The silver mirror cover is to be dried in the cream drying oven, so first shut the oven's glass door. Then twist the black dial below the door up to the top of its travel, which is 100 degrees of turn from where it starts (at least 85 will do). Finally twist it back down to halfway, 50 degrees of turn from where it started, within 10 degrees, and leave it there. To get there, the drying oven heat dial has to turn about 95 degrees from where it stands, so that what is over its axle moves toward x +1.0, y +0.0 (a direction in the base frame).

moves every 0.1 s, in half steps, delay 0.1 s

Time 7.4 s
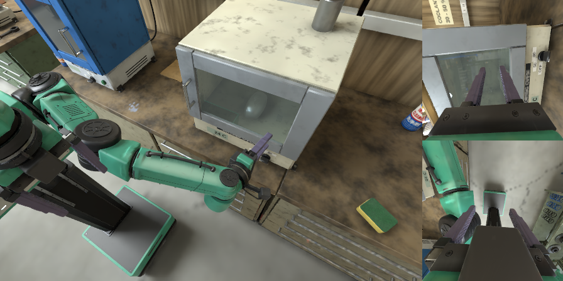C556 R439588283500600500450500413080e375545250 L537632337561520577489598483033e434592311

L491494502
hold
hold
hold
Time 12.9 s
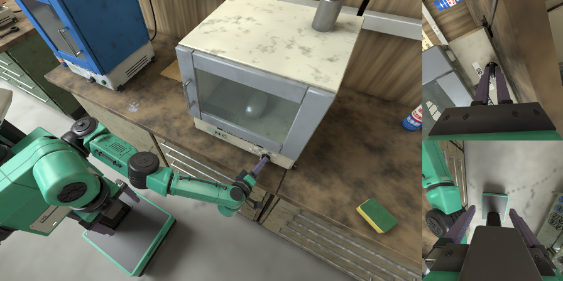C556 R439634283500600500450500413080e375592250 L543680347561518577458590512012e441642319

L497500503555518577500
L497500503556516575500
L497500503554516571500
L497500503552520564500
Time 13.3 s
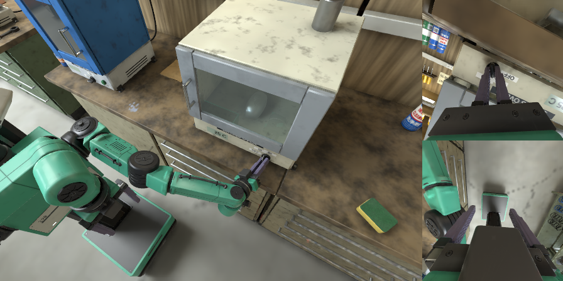C556 R439634283500600500450500413080e375592250 L543680347560520577424544548010e442641320

L497500503545518557500e505500507
L497500503537514545500
L497500503523510525500
hold
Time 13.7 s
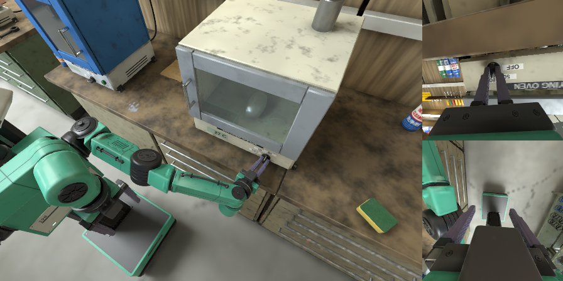C556 R439634283500600500450500413080e375592249 L544680347559520578422489562012e442641321

L497500503502504502500
hold
hold
L497500503487498485500
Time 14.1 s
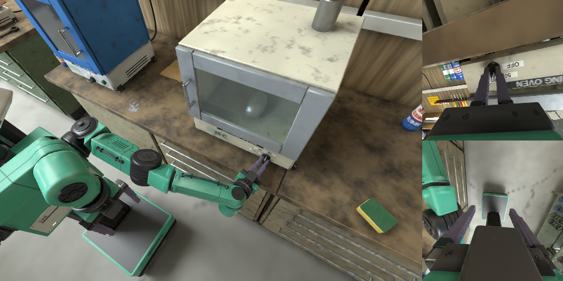C556 R439634283500600500450500413080e375592249 L544680347560520578423486563012e442641321

L497500503476494468500
L497500503464492458500
L497500503459490450500
L497500503456488448500
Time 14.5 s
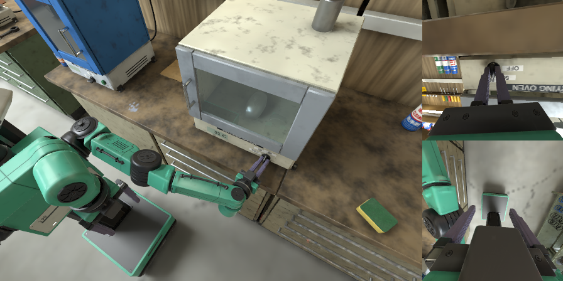C556 R439634283500600500450500413080e375592250 L544680347560519578420516558012e442642321

L497500503456488446500
L497500503461490451500
L497500503470492461520
L497500503482496478500
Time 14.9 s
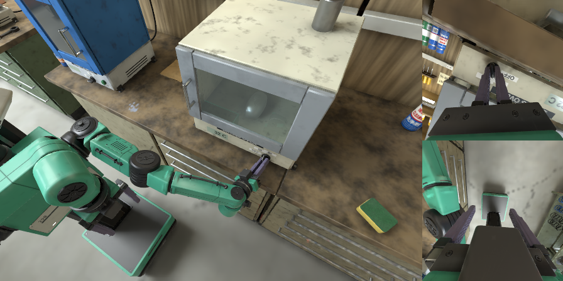C556 R439634283500600500450500413080e375592250 L543680347560520577429558541010e441642320

L497500503491498492500
hold
L494496499
L489494494
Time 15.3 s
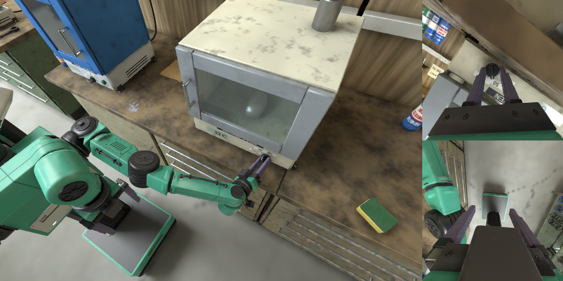C556 R439634283500600500450500413080e375592250 L544681347561520577433564536030e441642320

L483490484500500498503
L473486472
L468484467
L476488477
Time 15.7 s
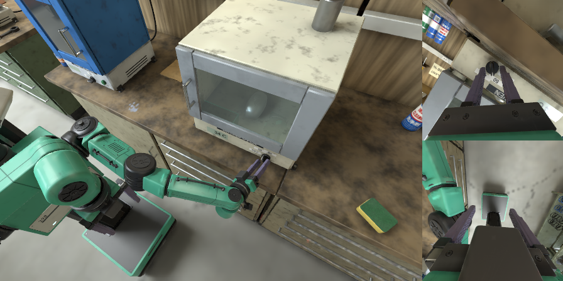C556 R439634283500600500450500413080e375592250 L540679343561520577433565537033e437639314

Le489512485
L496498501e487524485
Le485528485
Le486532489
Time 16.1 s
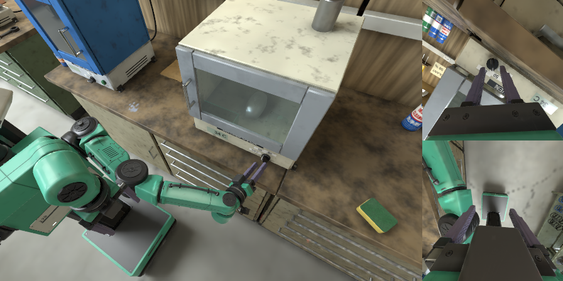C556 R439634283500600500450500413080e375592250 L538678341561520577433565536033e434642310

Le490534492
L496498499500500500500e491534496
Le490540498
L498498502e490540500
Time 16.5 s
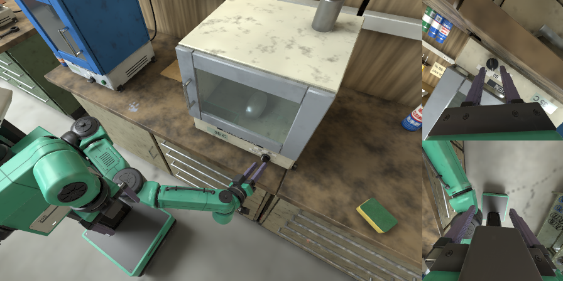C556 R439634283500600500450500413080e375591249 L538678341561520577433565536033e431649308

Le493542505
Le494542509
Le497542514
Le500544518
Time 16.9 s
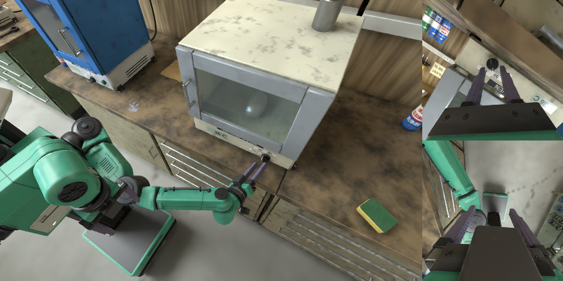C556 R439634283500600500450500413080e375592249 L538678341560520577433565536033e429658309

Le503544525
Le508540530
L498496500e511536535
Le514534540
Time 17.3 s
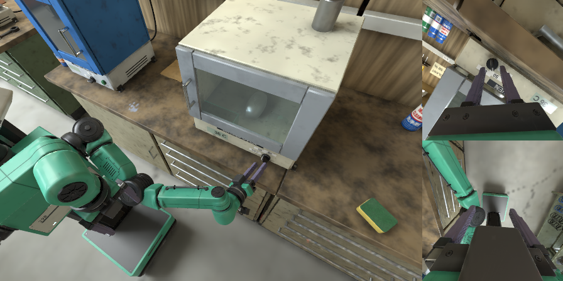C556 R439634283500600500450500413080e375592250 L538678341560520577433565536033e430667315

Le517528545
Le521522547
L491492492500500500507e515512536
L475480474e498508508
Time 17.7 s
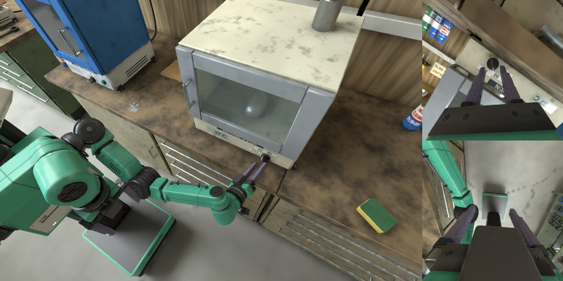C556 R439634283500600500450500413080e375592250 L538678341561520577433565536033e433672322

L467470462500500500515
L469468463
L475474472500500500508
L483482484
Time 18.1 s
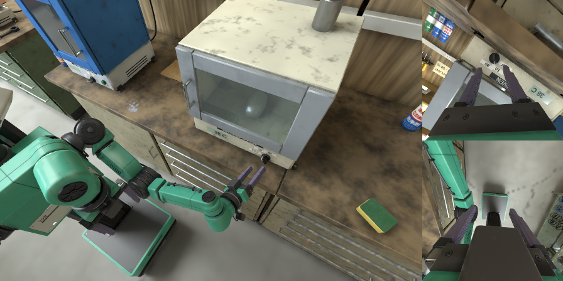C556 R439634283500600500450500413080e375592250 L533674334561520577433564536048e431673321

L491490494
hold
hold
hold
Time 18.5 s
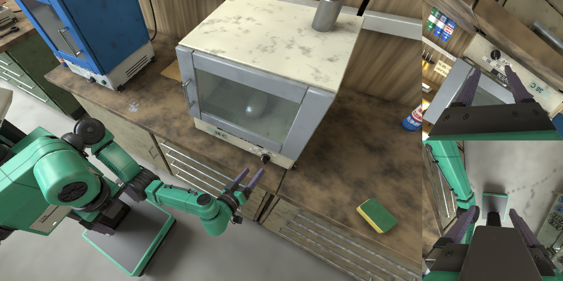C556 R439634283500600500450500413080e375592250 L531671332561520577433564536056e430673320

hold
hold
hold
hold
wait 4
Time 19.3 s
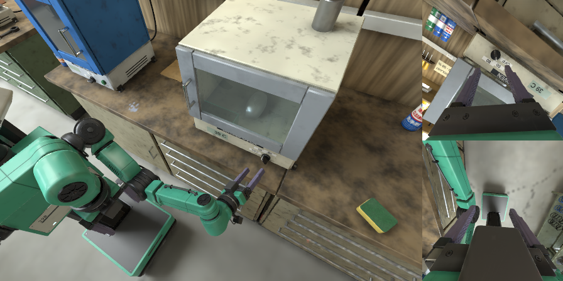C556 R439634283500600500450500413080e375592250 L531671332561520577433564536056e430673320

hold
hold
hold
hold
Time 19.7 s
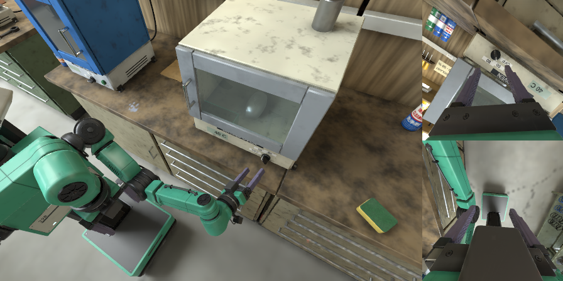C556 R439634283500600500450500413080e375592250 L531671332561520577433564536056e430673320

hold
hold
hold
hold
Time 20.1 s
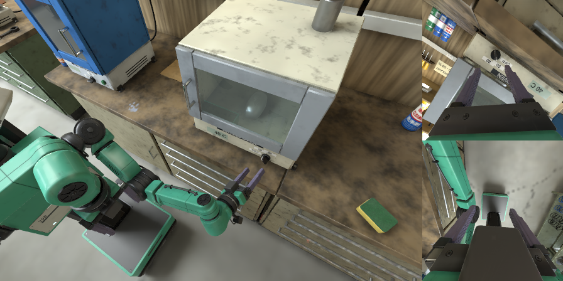C556 R439634283500600500450500413080e375592250 L531671332561520577433564536056e430673320

done
